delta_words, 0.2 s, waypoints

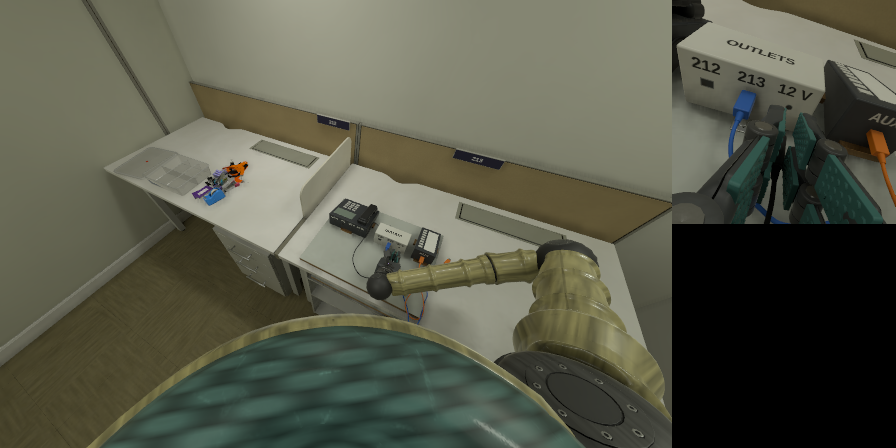R 244 813 495, 43 46 78, 88 -1 -48, 10. Camera 897, 0 77 64, 100 0 0

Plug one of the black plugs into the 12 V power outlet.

R right 3 down 1 away 5 tipaway 0 close 10
